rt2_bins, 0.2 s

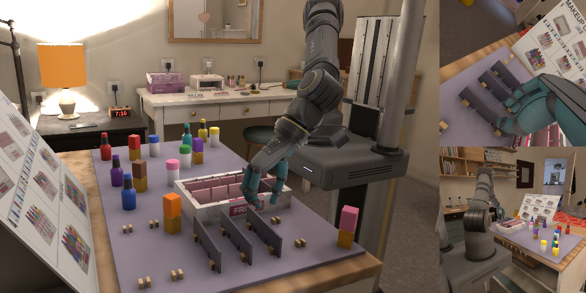R 461 356 87, -1 -1 -100, 100 -1 -1, 19, tips 13 23 105, 17 55 105, 4 55 105. Base. Camera 767 843 377, -38 -87 -32, -92 39 2

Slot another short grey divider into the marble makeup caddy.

0 129 130 124 128 128 128 193 128 128 128 128 128 128 128 128 128 128 128 128
